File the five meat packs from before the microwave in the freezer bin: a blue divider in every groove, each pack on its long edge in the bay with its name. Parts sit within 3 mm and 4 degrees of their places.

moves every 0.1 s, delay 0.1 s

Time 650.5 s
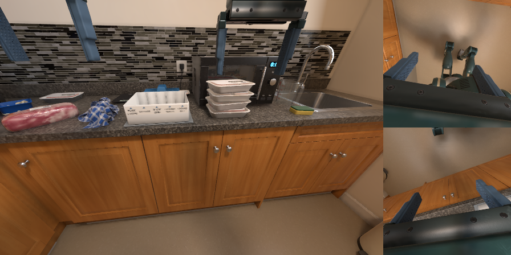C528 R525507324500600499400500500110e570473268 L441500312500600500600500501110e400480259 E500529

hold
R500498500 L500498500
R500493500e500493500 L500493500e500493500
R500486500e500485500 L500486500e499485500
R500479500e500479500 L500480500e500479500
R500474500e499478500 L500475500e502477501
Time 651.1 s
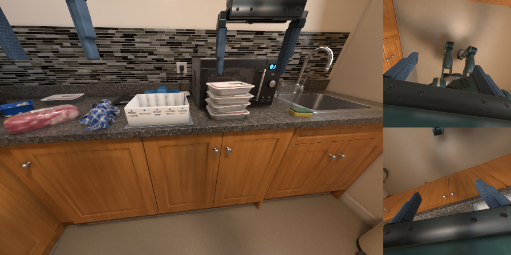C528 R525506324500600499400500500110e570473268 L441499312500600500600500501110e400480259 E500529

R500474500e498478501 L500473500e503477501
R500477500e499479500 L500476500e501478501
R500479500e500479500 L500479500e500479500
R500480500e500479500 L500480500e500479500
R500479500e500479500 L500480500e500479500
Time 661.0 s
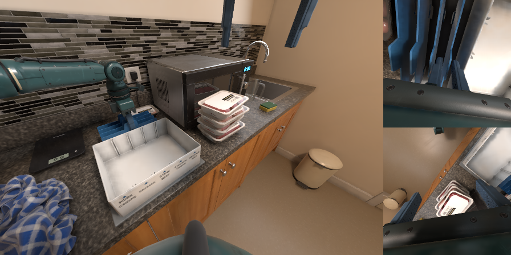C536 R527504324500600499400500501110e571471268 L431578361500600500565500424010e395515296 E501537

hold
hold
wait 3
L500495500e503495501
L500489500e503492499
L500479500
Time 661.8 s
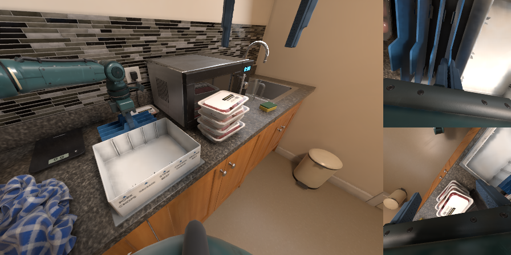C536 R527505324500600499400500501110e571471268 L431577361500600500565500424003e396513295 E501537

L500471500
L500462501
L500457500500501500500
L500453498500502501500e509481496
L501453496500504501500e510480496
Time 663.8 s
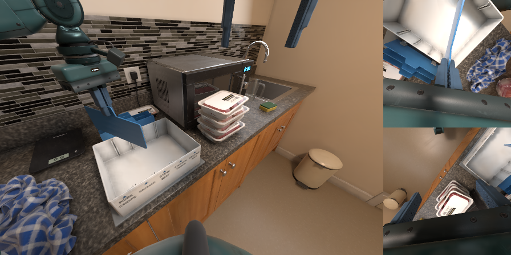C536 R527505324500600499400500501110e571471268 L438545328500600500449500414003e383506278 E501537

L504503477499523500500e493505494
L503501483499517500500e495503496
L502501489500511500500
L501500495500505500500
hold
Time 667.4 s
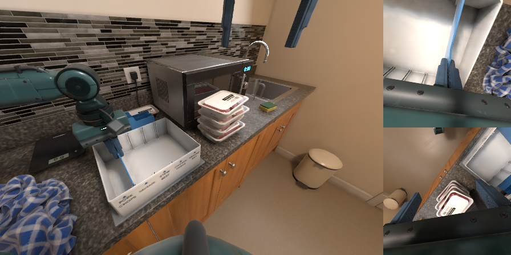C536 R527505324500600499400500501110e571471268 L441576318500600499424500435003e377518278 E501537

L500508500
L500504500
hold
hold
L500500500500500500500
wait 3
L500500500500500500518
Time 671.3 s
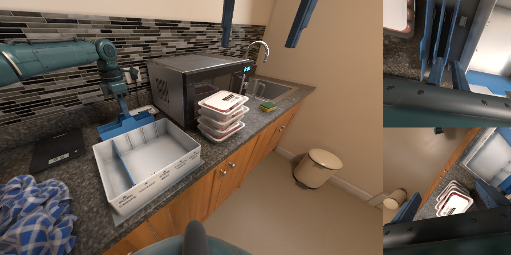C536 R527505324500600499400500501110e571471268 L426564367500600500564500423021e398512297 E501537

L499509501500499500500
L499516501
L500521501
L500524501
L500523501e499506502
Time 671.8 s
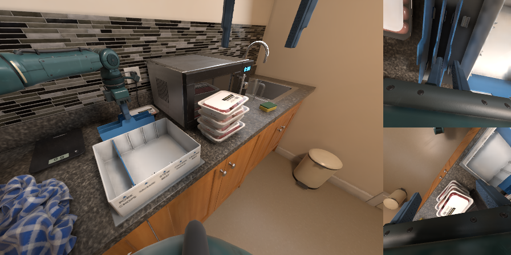C536 R527505324500600499400500501110e571471268 L426572367499600500565501424021e398515298 E501537

L500518500
L500511500
L500505500
hold
hold
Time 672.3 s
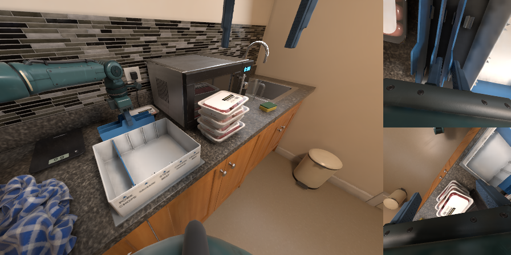C536 R527505324500600499400500501110e571471268 L426579367499600500565501424021e397517298 E501537

L500500500500500500479
hold
hold
hold
hold
hold
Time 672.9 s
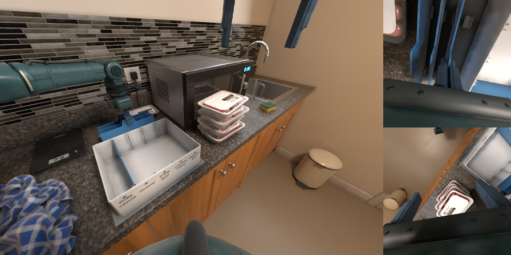C536 R527505324500600499400500502110e571471268 L426579367500600500565500424003e397517298 E501537

L499495500
L499489500
L500479500
L501470500
L502462498
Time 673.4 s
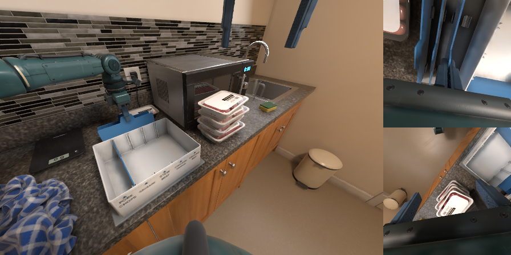C536 R527505324500600499400500501110e571471268 L426573367500600500565500424003e397516298 E501537

L504457495e506481495
L506454492500502500500e507479494
L508454489500504501500e507480494
L509463486499508501500e504484493
L511474483499514500500
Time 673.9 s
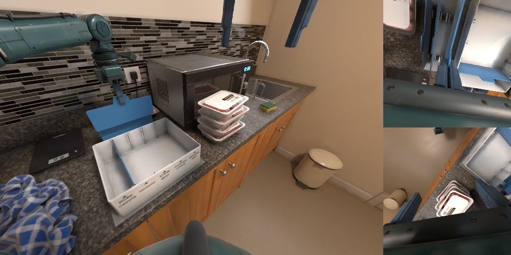C536 R527504324500600499400500502110e570471268 L429549364499600501562501422003e400507295 E501537

L512486481500520500500
L511494479500524500500
L511498478500526500500
L512499478500527500500e491499492
L512499478500527500500e492498492
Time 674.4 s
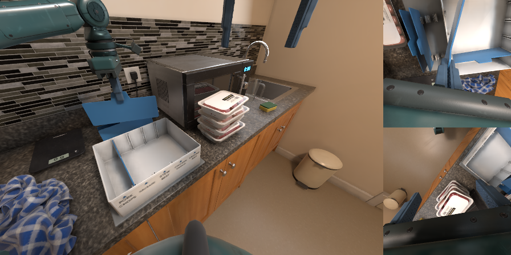C536 R527505324500600499400500502110e571471268 L436544352499600500521501402003e396504290 E501537

L512499478499527500500e493499494
L512499478499526500500
L512501478500526500500
L512502478500526500500
L512503478500527500500
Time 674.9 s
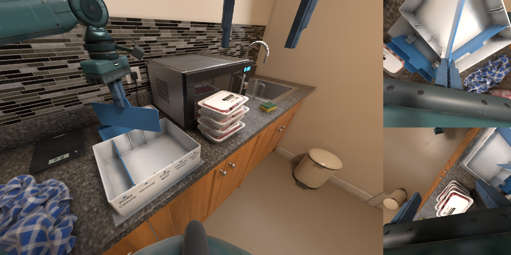C536 R527505324500600499400500501110e571471268 L442544341499600500477500403003e393504288 E501537

L512503478500527500500e496501496
L512503478500526500500e496500496
L512503478499525500500e497501498
L511502480499524500500e497502499
L508502486500518500500e498502499
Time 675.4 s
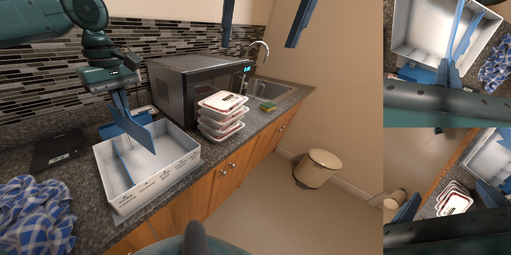C536 R527505324500600499400500501110e571471268 L449546330499600500434500424003e390505286 E501537

L505501491500511500500e499501499
L503501495500505500500
L501500498
hold
hold
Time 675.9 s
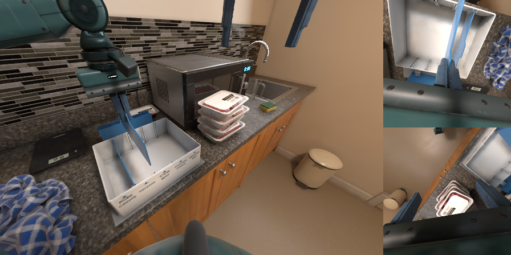C536 R527504324500600499400500502110e571471268 L451546326499600500424500435003e390505286 E501537

L499501501498500498500
L499504502497500497500
L499508503495500496500
L498511503495501495500
L498512502496501496500
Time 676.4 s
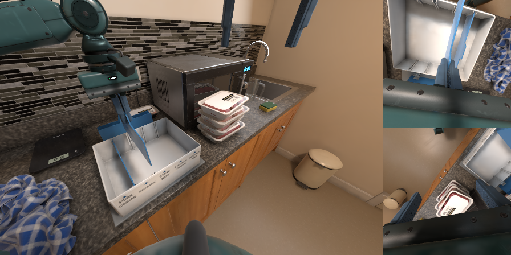C536 R527504324500600499400500501110e570471268 L450548327504600495424500435003e389507286 E501537

L499512501498500498500
L499511502
L498510503
L498510503
L499510501502500501500
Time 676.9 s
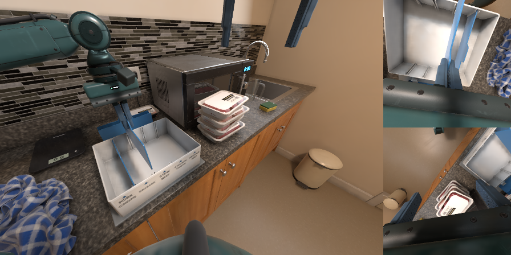C536 R527504324500600499400500501110e571471268 L449555329507599492424500435003e387512287 E501537

L501511499503500502500
L502514498504500504500e500498499
L503518497504500504500
L503522497504500503500
L502528497503500502500
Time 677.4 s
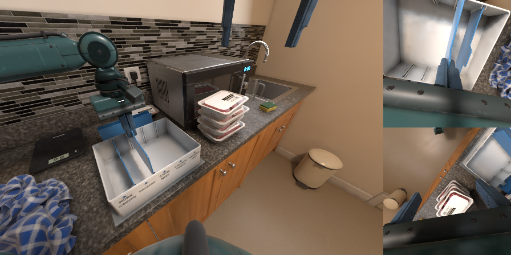C536 R527504324500600499400500502110e570471268 L450562327502600498424500435003e387512287 E501537

L501531498
L501529499
L501523500
L500515500e500502501
L500508500
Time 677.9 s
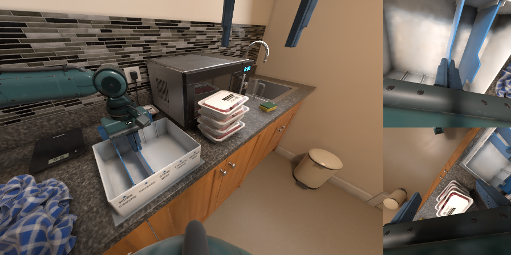C536 R527504324500600499400500501110e571471268 L451577327500600499424500435003e386517289 E501537

L500503500
hold
hold
L500500500
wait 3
L500500500500500500518
hold
hold
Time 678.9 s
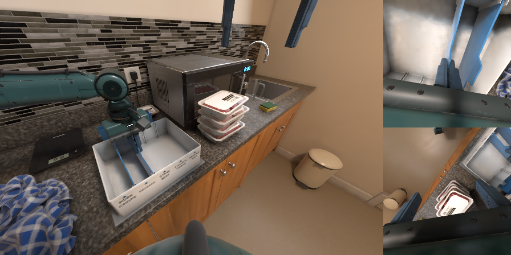C536 R527504324500600499400500502110e571471268 L451578327501600499424500435005e386517289 E501537

hold
L500498500
L500494500
L500487500
L500476500
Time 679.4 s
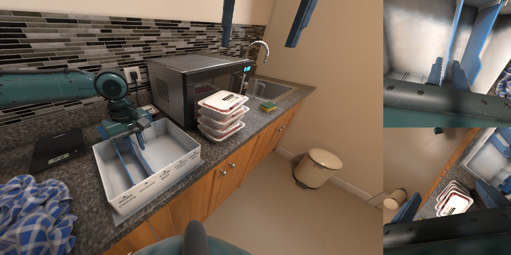C536 R527504324500600499400500502110e571471268 L451576327501600499424500435021e386517289 E501537

L499470502500498500500
L496471507500494500500
L492479513500488500500
L488489520500480500500e502494499
L484497526500475500500e503495500
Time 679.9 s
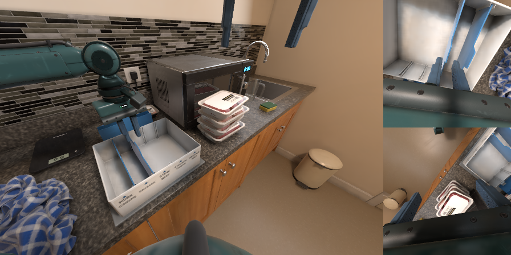C536 R527504324500600499400500501110e570471268 L449564330501600500430500429021e387513287 E501537

L483500529500473500500
L483501529500472500500
L482502529500472500500
L482502529500472500500
L483501529500472500500
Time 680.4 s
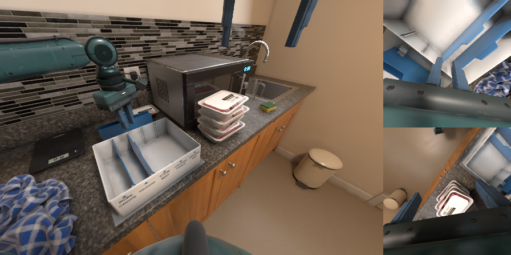C536 R527504324500600499400500502110e570471268 L440563344501600500472500404021e388512289 E501537

L483501529500472500500e510498509
L483502529500472500500e511496508
L483501529500472500500
L482501529500472500500
L482502529500473500500
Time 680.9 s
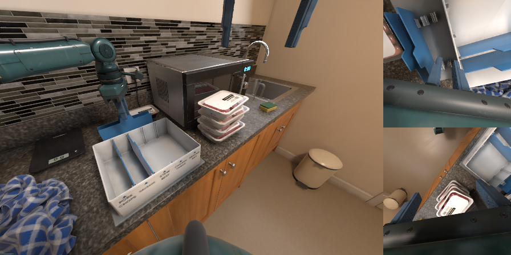C536 R527504324500600499400500501110e570471268 L430564359501600500524500403021e394512294 E501537

L484502528500474500500
L486501524500477500500
L490501517500484501500
L494501510500490501500
hold
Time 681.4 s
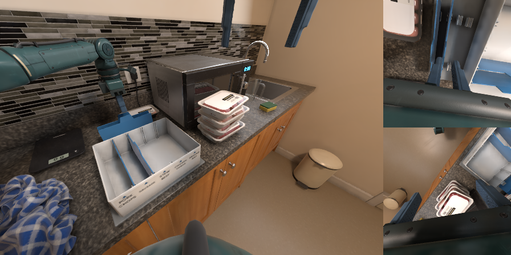C536 R527504324500600499400500502110e570471268 L422564372500600500562500422021e401515300 E501537

L499500501
hold
hold
L500504500
L500509500
L499516499500501500500
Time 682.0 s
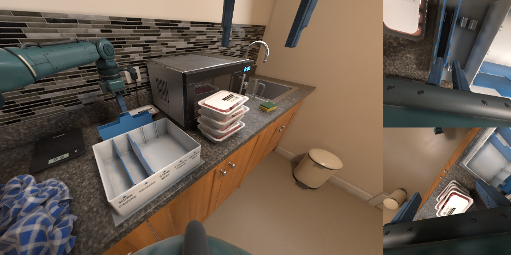C536 R527504324500600499400500502110e570471268 L422565373500600500565500424021e402516301 E501537

L499520499e495505499
L500523500e497506500
L500523500e497508501
L501518500e497507500
L500511500e498504500
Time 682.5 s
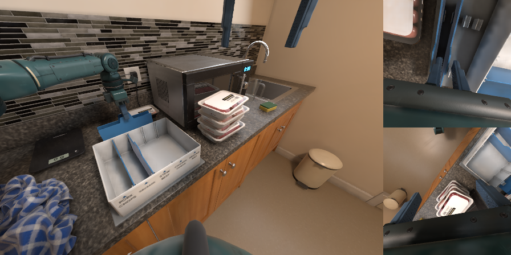C536 R527505324500600499400500502110e571471268 L421576373500600500564500423021e400519301 E501537

hold
hold
hold
L500500500500500500479
hold
hold
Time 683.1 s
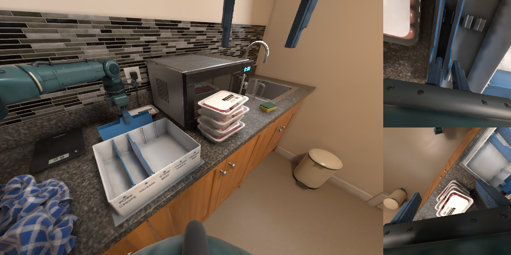C536 R527505324500600499400500502110e571471268 L421578373500600500564500423015e399520301 E501537

hold
hold
hold
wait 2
L500495500
L500489500
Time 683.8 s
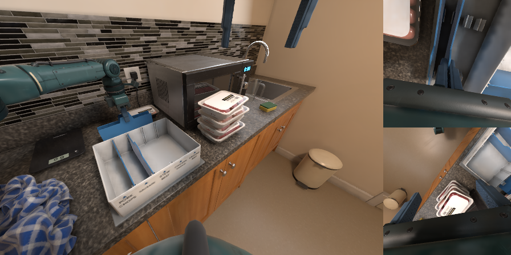C536 R527505324500600499400500501110e571471268 L421578373500600500564500423003e400520301 E501537

L500479500
L501471499
L504462495
L507457491e503479492
L510455486500502500500e503477492
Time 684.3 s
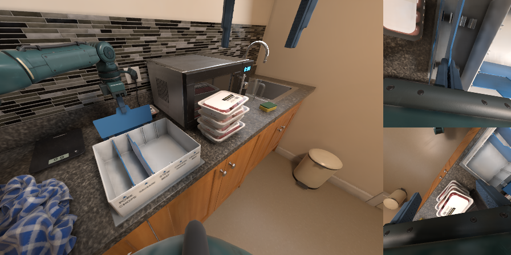C536 R527505324500600499400500502110e571471268 L423562371500600500564500423003e401513299 E501537

L513456483500503500500e502479491
L516464482500508500500e500483491
L517474482500513500500
L518484482500520500500
L519493482500524500500
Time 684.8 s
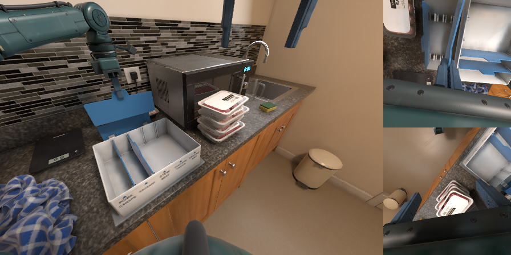C536 R527505324500600499400500501110e571471268 L431545362500600501548501412003e400505295 E501537

L520498482500526500500
L520498482500526500500e497497496
L520498482500527500500e499496497
L520499482500527500500
L520500482500527500500
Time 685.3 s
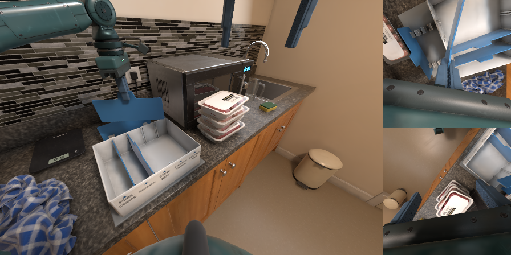C536 R527505324500600499400500502110e571471268 L441544353500600501506501400003e399504293 E501537

L520501482500526500500
L520502482500526500500
L520502482500527500500e501499500
L520502482500527500500e502498500
L520502482500527500500e503499502
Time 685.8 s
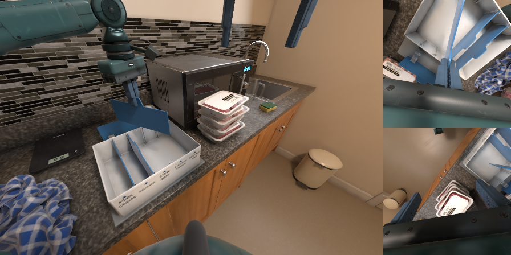C536 R527504324500600499400500502110e571471268 L453545343500600500454500411003e399504293 E501537

L520503483500526500500e503501503
L518503484500524500500e504501503
L513502488500518500500
L509501492500511500500
L504500496500505500500
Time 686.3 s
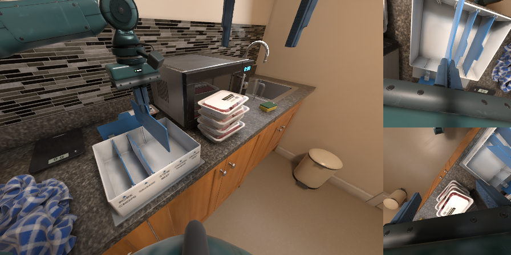C536 R527504324500600499400500502110e570471268 L461546337500600500425500434003e400504294 E501537

hold
hold
L499502501498500499500
L499504502497500498500
L498508503495500496500
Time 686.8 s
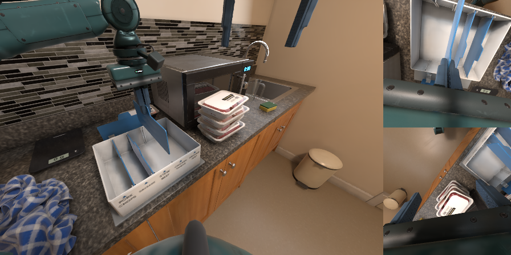C536 R527504324500600499400500501110e570471268 L461546336501600499423500436003e400505294 E501537

L498510504494500495500
L498512503495500496500
L499512502
L498512502
L498510503
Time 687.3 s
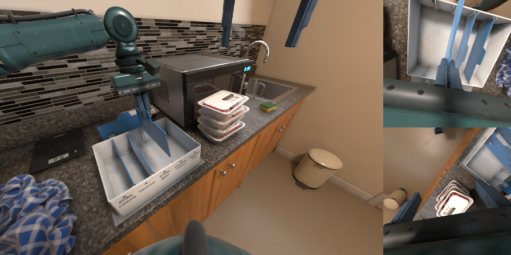C536 R527504324500600499400500501110e570471268 L460553338507599492423500436003e398510296 E501537

L498510502501500500500
L499510501502500501500
L501511499503500503500e500498499
L502514498504499504500
L502518497505499504500
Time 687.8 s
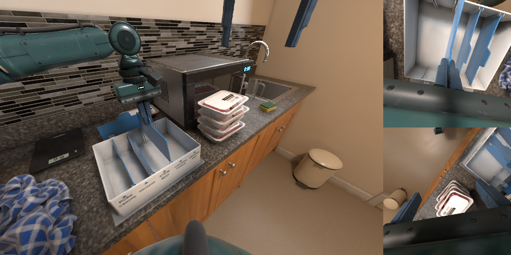C536 R527504324500600499400500502110e570471268 L461559338504600495424500436003e398511296 E501537

L502523497504500503500
L502528498
L502531499501500501500
L501528499e499508503
L500523499e499506502
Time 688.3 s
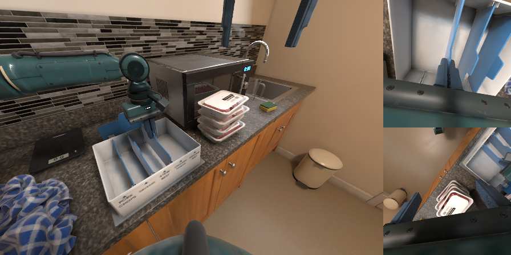C536 R527504324500600499400500501110e571471268 L462573336500600500424500435003e397516298 E501537

L500515500e499504501
L500508500
L500503500
hold
hold
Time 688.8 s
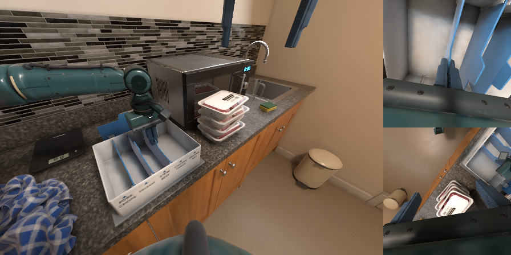C536 R527504324500600499400500502110e571471268 L461577336500600500424500435003e397517298 E501537

L500500499500500500518
hold
L500500500
hold
hold
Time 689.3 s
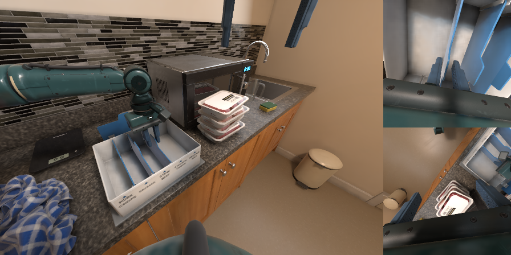C536 R527504324500600499400500502110e571471268 L461577336500600500424500435021e397517298 E501537

L500495500
L500488500
L500478500
L499471501
L496471505500495500500
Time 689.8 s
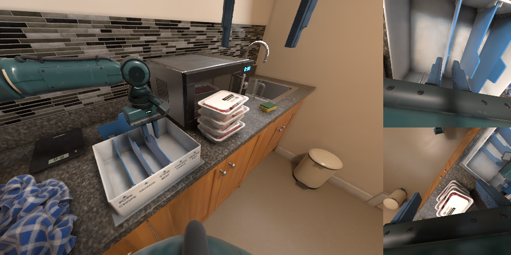C536 R527504324500600499400500501110e571471268 L461571336501600500424500435021e397515297 E501537

L490476509500490500500
L483486517500483500500e498493495
L476495523499476500500e497496496
L474500526499473500500
L473501526500473500500
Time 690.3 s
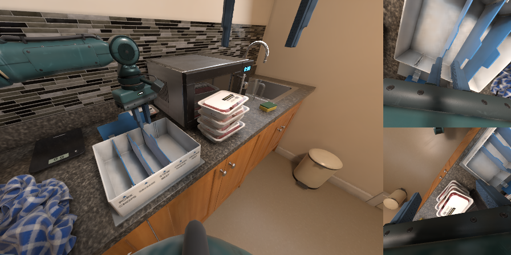C536 R527505324500600499400500501110e570471268 L452562346501600499450500414021e396512295 E501537

L473502526500472500500
L473502527500472500500
L473502527500472501500
L472502527500472501500e505500504
L472502527500472500500e506500504
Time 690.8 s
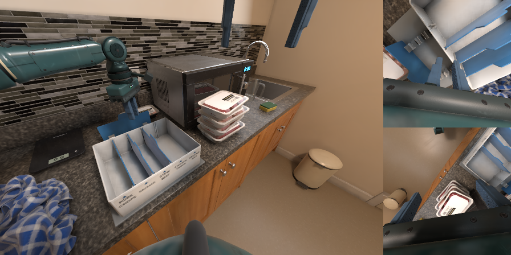C536 R527505324500600499400500501110e571471268 L438563358500600499494499400021e396514296 E501537

L473501527500472500500e508501506
L473502527500472500500
L473502527500473501500
L474502526500474501500
L477501523500476500500
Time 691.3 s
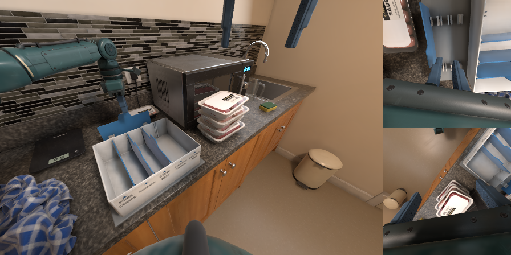C536 R527505324500600499400500501110e571471268 L422564373500600499548499412021e403516301 E501537

L483501517500482500500
L489501511501488500500
L495501505
L498500502
L500500500500500500500
